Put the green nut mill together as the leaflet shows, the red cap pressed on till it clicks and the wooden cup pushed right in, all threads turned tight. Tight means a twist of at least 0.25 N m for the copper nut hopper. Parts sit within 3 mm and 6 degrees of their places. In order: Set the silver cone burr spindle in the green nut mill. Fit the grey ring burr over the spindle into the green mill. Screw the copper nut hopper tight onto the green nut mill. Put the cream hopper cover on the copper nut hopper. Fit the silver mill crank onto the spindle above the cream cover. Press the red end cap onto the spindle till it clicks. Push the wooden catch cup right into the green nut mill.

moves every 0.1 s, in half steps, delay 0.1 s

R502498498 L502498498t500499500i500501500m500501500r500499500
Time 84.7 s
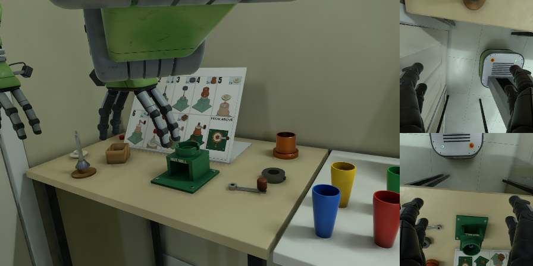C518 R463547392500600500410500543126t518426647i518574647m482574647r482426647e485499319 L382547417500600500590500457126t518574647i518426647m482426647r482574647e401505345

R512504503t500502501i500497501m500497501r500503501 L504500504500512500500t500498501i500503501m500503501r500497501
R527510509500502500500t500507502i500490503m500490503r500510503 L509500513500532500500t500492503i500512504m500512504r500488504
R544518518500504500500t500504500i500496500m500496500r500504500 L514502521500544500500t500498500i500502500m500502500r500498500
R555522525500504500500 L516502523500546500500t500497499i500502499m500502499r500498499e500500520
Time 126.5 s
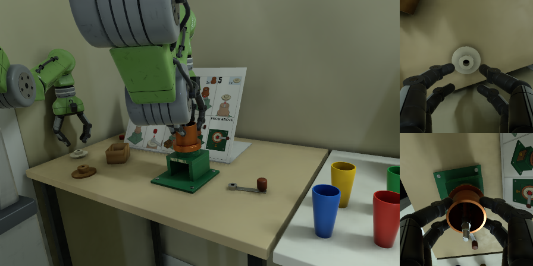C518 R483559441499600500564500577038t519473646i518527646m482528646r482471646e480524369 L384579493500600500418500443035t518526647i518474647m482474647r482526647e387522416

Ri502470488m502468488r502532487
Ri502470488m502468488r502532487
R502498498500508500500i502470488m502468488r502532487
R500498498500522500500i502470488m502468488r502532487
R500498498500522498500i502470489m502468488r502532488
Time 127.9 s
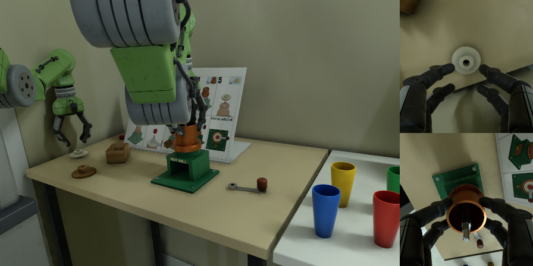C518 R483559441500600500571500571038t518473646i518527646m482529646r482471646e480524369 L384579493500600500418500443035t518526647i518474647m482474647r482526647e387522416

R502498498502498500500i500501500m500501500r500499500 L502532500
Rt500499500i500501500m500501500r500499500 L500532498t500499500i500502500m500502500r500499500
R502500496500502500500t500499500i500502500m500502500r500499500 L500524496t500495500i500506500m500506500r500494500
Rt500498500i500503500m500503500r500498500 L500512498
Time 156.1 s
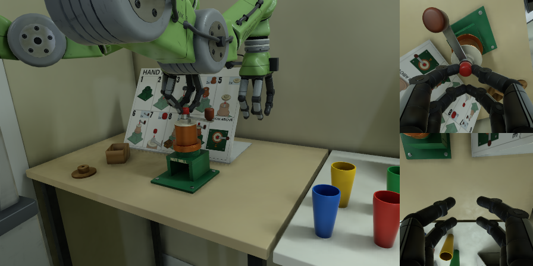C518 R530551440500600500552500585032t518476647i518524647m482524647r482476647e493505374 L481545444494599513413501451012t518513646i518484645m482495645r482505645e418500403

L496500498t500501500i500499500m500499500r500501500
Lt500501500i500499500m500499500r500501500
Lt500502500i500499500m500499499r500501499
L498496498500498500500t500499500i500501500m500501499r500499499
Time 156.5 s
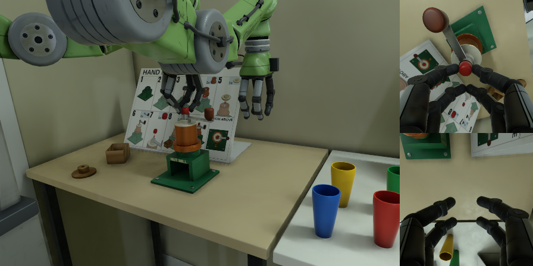C518 R530551440499600500552500585032t518476647i518524647m482524647r482476647e493505374 L481545444493599513413500451017t518515646i518482646m482493646r482507646e418499403

L496476498500490500500t500504500i500497500m500496500r500504500
L492456503502480500500t500503500m500494500r500506500
L477460512502464500500t500509500i500491500m500486501r500514501
L462478523502450502500t500503500i500497500m500491501r500509501e495480510
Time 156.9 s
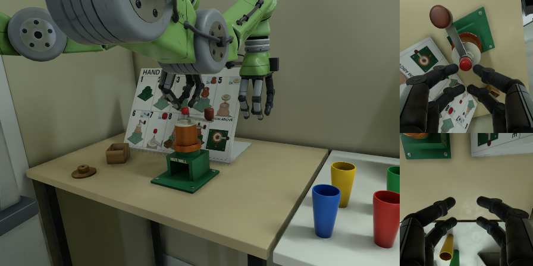C518 R530551440499600500552500585032t518476647i518524647m482524647r482476647e493505374 L481541444492599513417500445022t518518646i518479646m482490645r482510645e418496403

L446504534500434504500t500507501i500493501m500489501r500511501e489498515
L437524541500422502500t500504500i500496500e485506517
L433538541502416504500t500508500i500492500m500490500r500510500
L433544541502416504500t500502500i500497500m500496500r500504500
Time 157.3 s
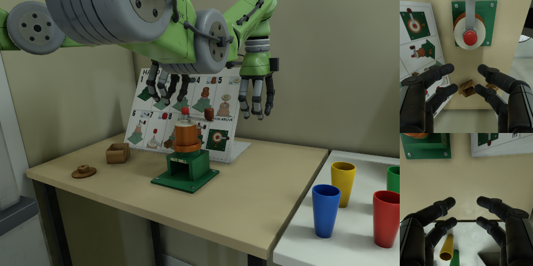C518 R530551440499600500552500585032t518476647i518524647m482524647r482476647e493505374 L471540451485599508450500413036t518525647i518472647m482477647r482522647e416495406

L433546541500416504500t500505500i500494500m500493500r500507500e484508521
L433546541500416504500t500503500i500497500m500496500r500504500e486512523
L435544541500416504500t500505500i500496500m500494500r500506500e486510525
L435544541500416504500t500502500i500499500m500497500e484508527
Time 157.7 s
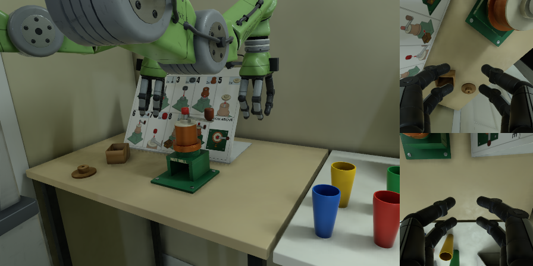C518 R530551440500600500552500585032t518476647i518524647m482524647r482476647e493505374 L457550460480598497510499401048t518531646i518467646m482470647r482530647e412496410

L435546541500416504500t500505500i500497500m500495500r500505500
L433546541500416504500t500503500i500499500r500503500
L433546541500416502500t500505500i500496500m500494500r500505500
L433546541498416502500t500502500i500498500m500497500r500503500
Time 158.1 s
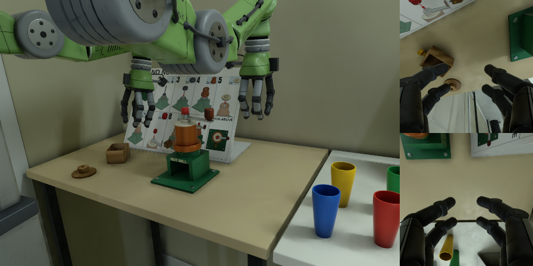C518 R530551440500600500552500585032t518476647i518524647m482524647r482476647e493505374 L443560468483597484566500425055t518535646i518464646m482465647r482535647e408497416

L433544541498418502500t500505500i500495500m500495500r500505500
Re500498502 L435542539498420502500t500502500i500497500m500498500r500503500e472514528
L446536530500434500500t500504500i500496500m500496500r500504500
L461526521500452500500
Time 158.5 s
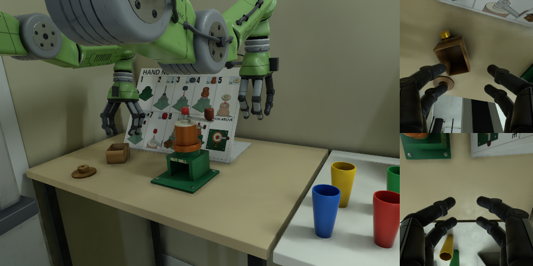C518 R530550440500600500552500585032t518476647i518524647m482524647r482476647e493505374 L430570477494597474597500477063t518540646i518461646m482461647r482539647e403498423

L479512510502476500500
L492502503502492500500
hold
L502498498
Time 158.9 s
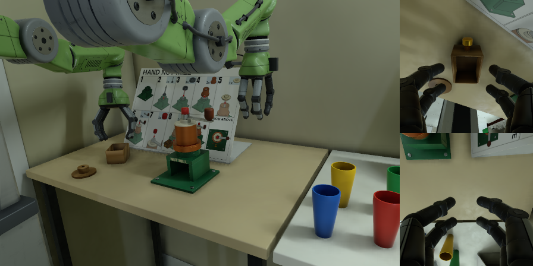C518 R530550440500600500552500585032t518476647i518524647m482524647r482476647e493505374 L424574480501596474600499500067t518542646i518458646m482458647r482541647e400499424

hold
hold
hold
L502500498
hold
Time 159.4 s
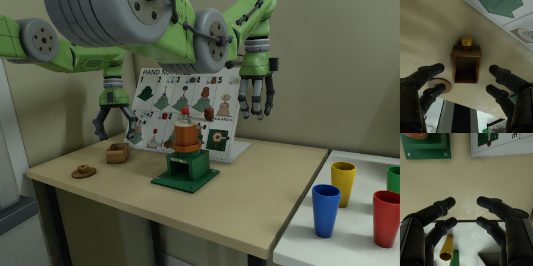C518 R530551440500600500552500585032t518476647i518524647m482524647r482476647e493505374 L425573480500597474600499500067t518542646i518458646m482458647r482542647e400499424

hold
hold
L496520500
L494540502
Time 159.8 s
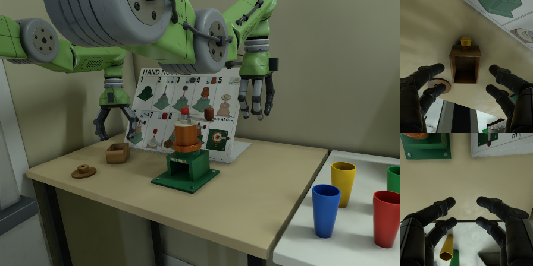C518 R530551440500600500552500585032t518476647i518524647m482524647r482476647e493505374 L425574480500597474600499499067t518542646i518458646m482458647r482542647e401499424

L496548502
L498542500t500497500i500503500m500503500r500497500
L500526498t500495500i500505500m500505500r500495500
L500510498t500495500m500505500r500495500
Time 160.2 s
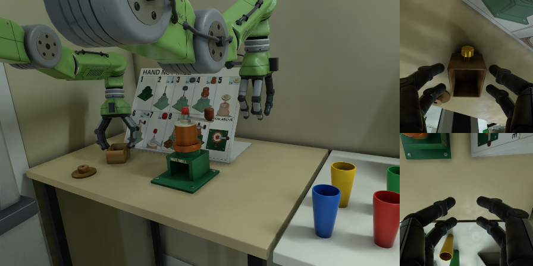C518 R530551440500600500552500585032t518476647i518524647m482524647r482476647e493505374 L424583481500596473600499499066t518541646i518459646m482459647r482541647e401503426

Lt500495500i500505500m500505500r500495500
Lt500495500i500505500m500505500r500495500
Lt500495500i500505500m500505500r500495500
Lt500499500i500501500m500501500r500499500
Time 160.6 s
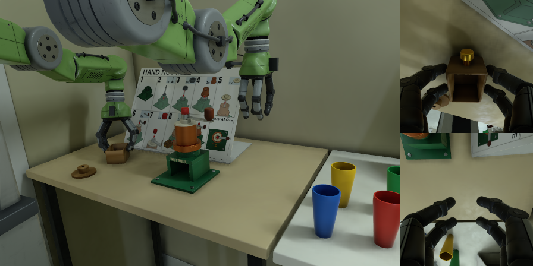C518 R530551440500600500552500585032t518476647i518524647m482524647r482476647e493505374 L424584481500597474600499499054t518535647i518464646m482464647r482535647e401503426

Lt500494499i500509499m500509499r500492499
Lt500489498i500517497m500517497r500484497
Lt500485497i500522495m500522495r500478495
Lr500479495
Li500520495
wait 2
L505486488500518500500
L512474475500540500500
L519476460500560500500
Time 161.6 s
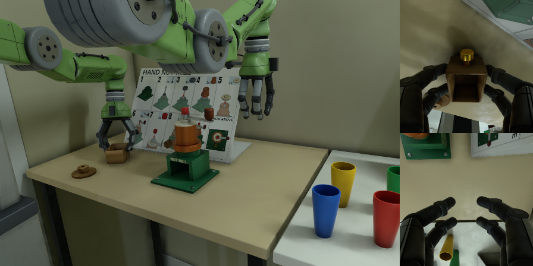C518 R530551440500600500552500585032t518476647i518524647m482524647r482476647e493505374 L425583480499597474600499495051t518534647i518466646m482466647r482534647e401503426

L525486452500572500500
L526494448500580500500
L526494448500582500500
L524494446500582500500
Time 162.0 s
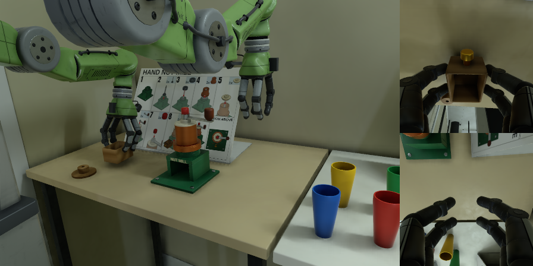C518 R530551440500600500552500585032t518476647i518524647m482524647r482476647e493505374 L429580472487597478585500447051t518534647i518466646m482466647r482534647e403504417

L524494446500580500500
L524494446498580500500
L526494446498580500500
L526494446500580500500
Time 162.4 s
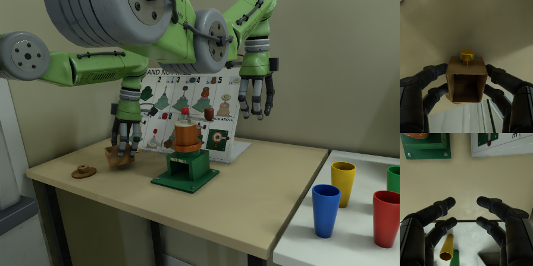C518 R530551440500600500552500585032t518476647i518524647m482524647r482476647e493505374 L434579461477597490540500408051t518534647i518466646m482466647r482534647e402507406

L524496446500580500500
L522496446498582500500
L522494448498582500500
L522494448500580500500
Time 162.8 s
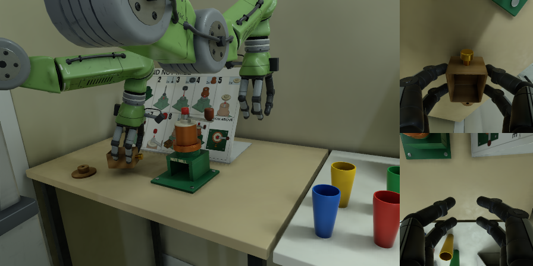C518 R530551440499600500552500585032t518476647i518524647m482524647r482476647e493505374 L440578450475597505482500402051t518534647i518466646m482466647r482534647e398509396

L522496446500580500500
L522496446498580500500
L522496446498580500500
L522496448500582500500
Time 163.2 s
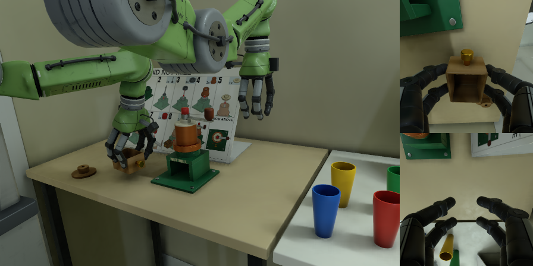C518 R530551440499600500552500585032t518476647i518524647m482524647r482476647e493505374 L445577439482597518430500429051t518534647i518466646m482466647r482534647e390511389

L520496448500582500500
L520498448500580500500
L522500448498580500500
L531502452498580500500
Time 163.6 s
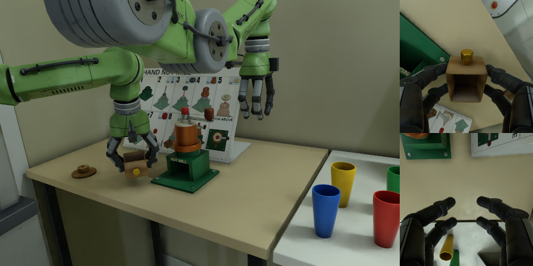C518 R530551440499600500552500585032t518476647i518524647m482524647r482476647e493505374 L450576429495596526402500481051t518534647i518466646m482466647r482534647e381512386

L539506457500580500500
L554512470500566498500
L563520481498550498500
L559520490498536500500
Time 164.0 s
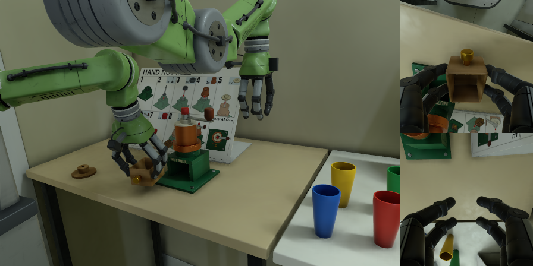C518 R530551440500600500552500585032t518476647i518524647m482524647r482476647e493505374 L459578420509596525407500536051t518534647i518466646m482466647r482534647e379514386

L548516495500524500500
L528508498500512498500
L510502499500504498500
hold
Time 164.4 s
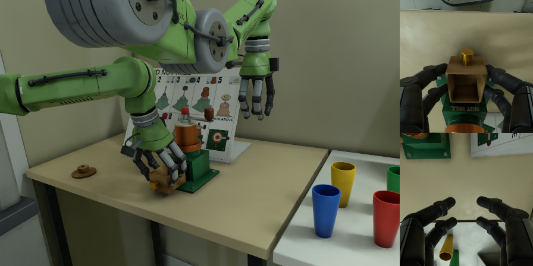C518 R530551440499600500552500585032t518476647i518524647m482524647r482476647e493505374 L470581419514597522415500553051t518534647i518466646m482466647r482534647e386517388

L496498498
hold
L498500502
L500500506
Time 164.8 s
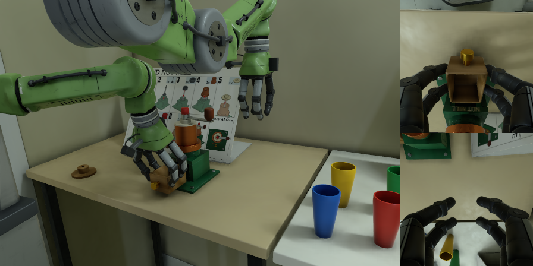C518 R530550440500600500552500585032t518476647i518524647m482524647r482476647e493505374 L470581419514597522415500553051t518534647i518466646m482466647r482534647e386517388

L503500510
L505498512
L507498514
L509500513
